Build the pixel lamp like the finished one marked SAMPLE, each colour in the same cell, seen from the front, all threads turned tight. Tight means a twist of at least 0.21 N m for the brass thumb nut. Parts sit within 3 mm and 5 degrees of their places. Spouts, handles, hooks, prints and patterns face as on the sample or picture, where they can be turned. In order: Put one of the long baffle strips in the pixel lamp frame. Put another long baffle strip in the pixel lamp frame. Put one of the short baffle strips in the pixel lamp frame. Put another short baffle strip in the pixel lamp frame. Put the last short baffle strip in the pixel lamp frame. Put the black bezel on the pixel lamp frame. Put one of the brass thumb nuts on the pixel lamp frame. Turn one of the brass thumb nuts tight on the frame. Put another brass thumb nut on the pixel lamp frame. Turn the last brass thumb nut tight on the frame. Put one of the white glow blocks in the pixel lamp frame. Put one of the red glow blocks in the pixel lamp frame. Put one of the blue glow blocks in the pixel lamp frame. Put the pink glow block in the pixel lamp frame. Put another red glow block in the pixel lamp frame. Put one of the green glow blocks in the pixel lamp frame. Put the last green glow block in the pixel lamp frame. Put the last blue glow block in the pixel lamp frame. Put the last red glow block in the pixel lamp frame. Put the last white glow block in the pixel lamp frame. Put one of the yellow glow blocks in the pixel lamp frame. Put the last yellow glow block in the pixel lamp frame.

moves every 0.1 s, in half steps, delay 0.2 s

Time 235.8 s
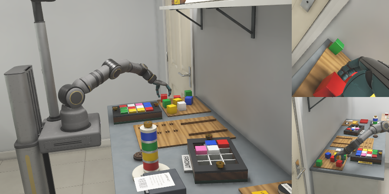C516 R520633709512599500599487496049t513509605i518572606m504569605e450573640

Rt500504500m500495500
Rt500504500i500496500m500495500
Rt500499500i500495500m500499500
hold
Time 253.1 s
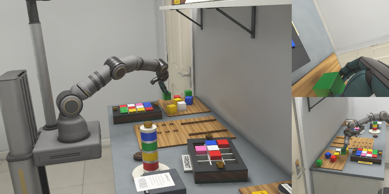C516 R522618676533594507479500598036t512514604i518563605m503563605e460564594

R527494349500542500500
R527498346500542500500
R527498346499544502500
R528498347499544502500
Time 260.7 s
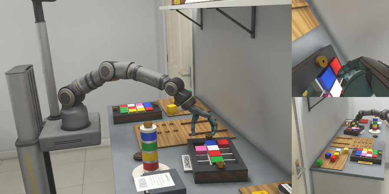C516 R548621529497594466600501494061t512502604i518576605m503576605e457564580

B500572499
B500569499
R501500498 B500564499
B500557500
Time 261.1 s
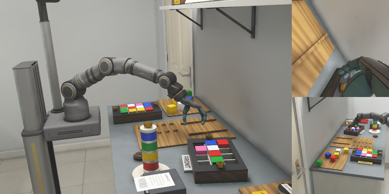C516 R544621558497594465600501494061t512502604i518576605m503576605e453564609

B500549500
B500541500
B500532499
B500521499
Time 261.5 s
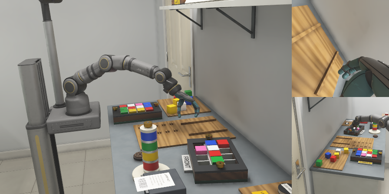C516 R540621580497594465600501494061t512502605i518576605m503576605e449564632

B500510500
hold
hold
hold
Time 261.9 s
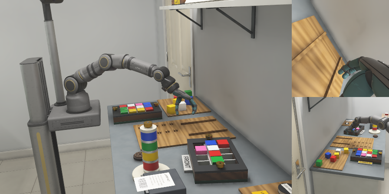C516 R539621588497594465600501494061t512502604i518576605m503576605e448564642

hold
R503498520501500498500
R506498539504498498500
R510498574509496494500
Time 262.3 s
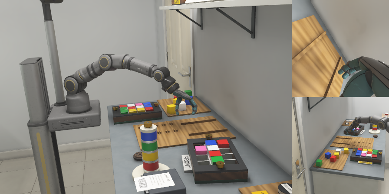C516 R539621587497594466600501494061t512502604i518576605m503576605e448564642

R514498602513494492500
R518498627516492492500
R521496640518492493500
R524496647520492493500
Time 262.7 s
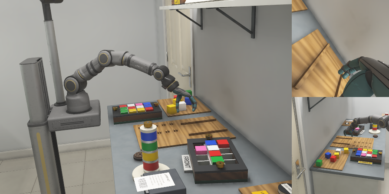C516 R541621601501596471600497496061t512502604i518576605m503576605e446559646

R522498648520492493500
R522498648520492493500
R521498647519492491500
R522498648519492491500
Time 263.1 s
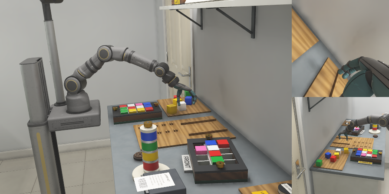C516 R546621627507598482600493500061t512502605i518576605m503576605e445554654

R522498648519492491500
R522498645520492493500
R522498645520492493500
R522498645520492493500
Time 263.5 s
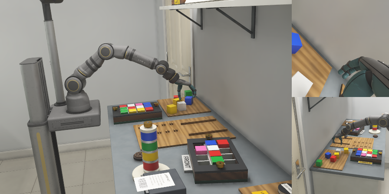C516 R550621654513599494599488504061t512502605i518576605m503576605e444552662

R524498647519490494500
R524498647519490494500
R524498647519492494500
R522500645520492493500
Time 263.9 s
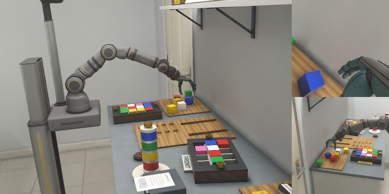C516 R554620681516598507598483508061t512502605i518576605m503576605e446554669

R522500645520492493500
R520508634519492494500
R519518619518494496500
R512532581512496497500
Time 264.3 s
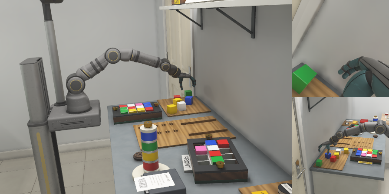C516 R558620708520596519597478510062t512502605i518576605m503576605e449561678

R506538542
R502530514
hold
hold
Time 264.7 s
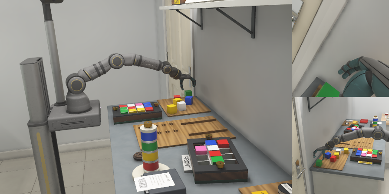C516 R560626722520594526597476511062t512502604i518576605m503576605e452570684

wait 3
R500498497
R499498494
hold
hold
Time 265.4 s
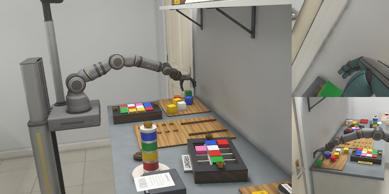C516 R560627722521594526596476511062t512502605i518576605m503576605e452571684

hold
R500514497t500503500i500498500m500497500
R500530497502498501500t500505500i500495500m500495500
R500540497t500505500
R501534498t500505500i500495500m500495500
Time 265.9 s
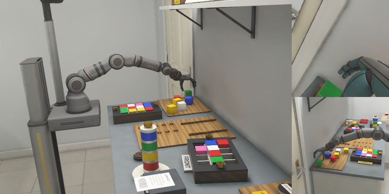C516 R560627721521594526596476511061t512502604i518576605m503576605e452571684

R501522498t500505500i500495500m500495500
Ri500495500m500495500
Rt500504500i500495500m500495500
Rt500504500i500495500m500495500
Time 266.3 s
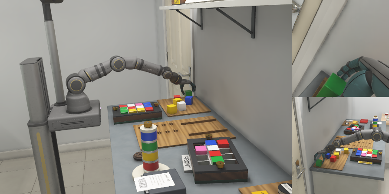C516 R560634721520594527596476511049t513508605i518570605m503569605e454574683

Rt500504500i500495500m500495500
Rt500504500i500495500m500495500
Rt500501500i500499500m501500500
Rt500507499i500497499m500499499
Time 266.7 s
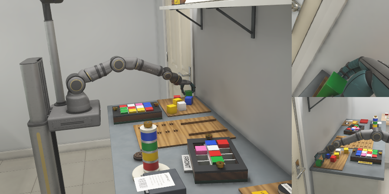C516 R560634721520594527596476511040t513512605i518564605m503564605e454574683

Rt501512499i500494499m500498499
Rt501515498i500491499m500496499
Rt501513498i500491499
Rt501514498i499489498m500493499
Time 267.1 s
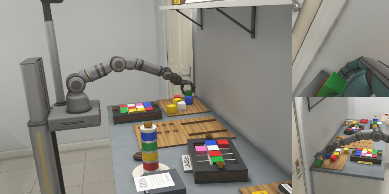C516 R560634721520594527596476512038t513513605i518564605m503563605e454574683

hold
R500498497m500494499
R500490497
R500478497
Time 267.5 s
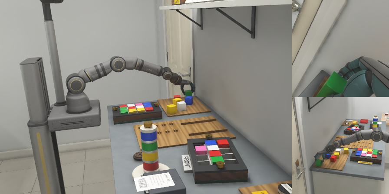C516 R560634721520594527596476512037t513513605i517563605m503562605e454574683

R500460500
R500444500
R500428500
R500422497
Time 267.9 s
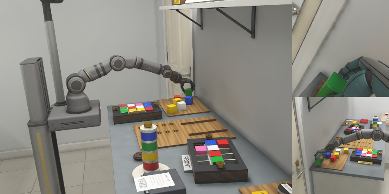C516 R560630721520594527596476512037t513513605i517563605m503562605e453572683

R500430497
R500446497
R500468500
R500486500
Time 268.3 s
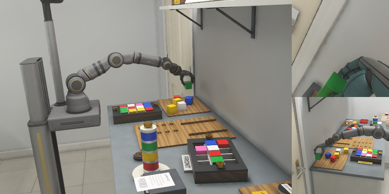C516 R560617721520594527596476511037t513513605i517563605m503562605e451568683

hold
hold
hold
B500496500
B500489500
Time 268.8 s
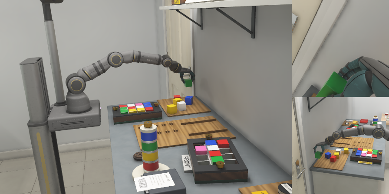C516 R560615721520594527596476512037t513513605i517563605m503562605e451567683

B500481500
R500498493501500498500 B500473500
Rt500515497i500491498 B500465500
B500457500
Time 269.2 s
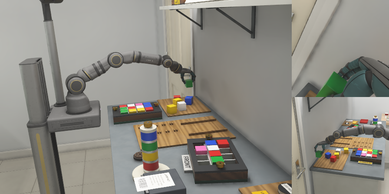C516 R561615716520594527596476512037t513513605i517563605m503562605e452567679

B500451501
B500445501
B500440500
B500434500
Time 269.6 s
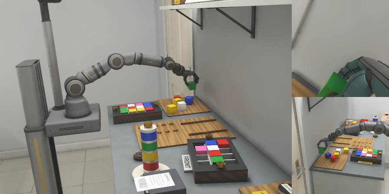C516 R564615699521594527596476512037t512513604i518562605m503562605e454567663

B500430500
B500427501
B500425501
B501424501
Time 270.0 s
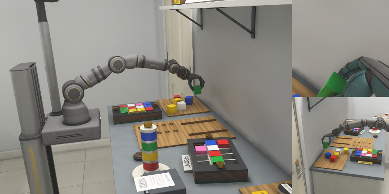C516 R568615672521594527596476512037t512513604i518562605m503562605e458567637

B501423500
B500424500
B500425500
B500427500
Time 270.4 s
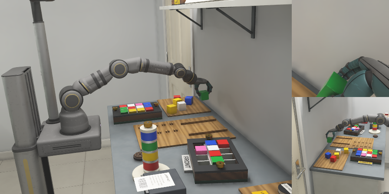C516 R573615642520594527596476512037t512513604i518562605m503562605e462567607

B500430500
B500434501
B500438501
B500443501
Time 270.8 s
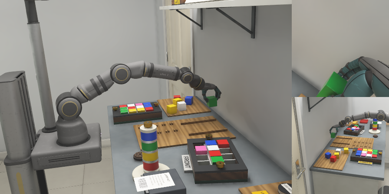C516 R577615613520594527596476512037t512513604i518562605m503562605e467567578

B500450500
B500457500
B500464500
R499498502 B500471500
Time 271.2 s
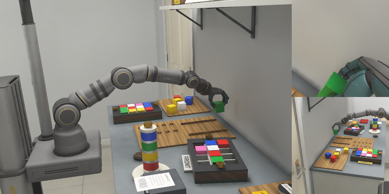C516 R580615591520594527596476512037t512513604i518562605m503562605e470567555

B500479500
B500488500
hold
Rt502515498
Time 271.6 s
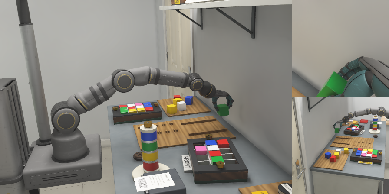C516 R582615580520594527596476512037t512513604i518562605m503562605e472567542

hold
hold
hold
R496496482500508503500
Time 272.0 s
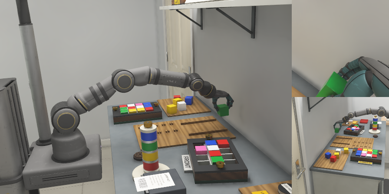C516 R582615580520594527596476512037t513513605i518562605m503562605e472567541

R493494462499520504500
R488490429498536509500
R484488404499548514500
R480484379501560516500
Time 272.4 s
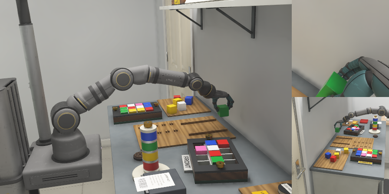C516 R581615577521594526597477505037t513513605i518562605m503562605e471565542

R477482363503570517500
R475480355504574518500
R476482353505576516500
R476490353503578510500
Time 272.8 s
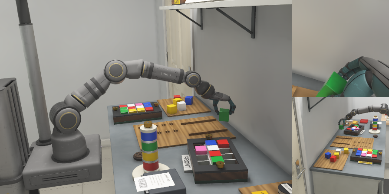C516 R578612555520596519594487469037t513513605i518562605m503562605e466558545

R475500355499580502500
R472506355494582495500
R473510358489582492500
R474514359483584493500
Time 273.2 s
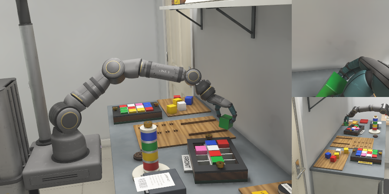C516 R573611530523597512570492429037t513513605i518562605m503562605e465558547

R476518361482582494500
R477522369484578495500
R479526383485568497500
R486530415487550498500
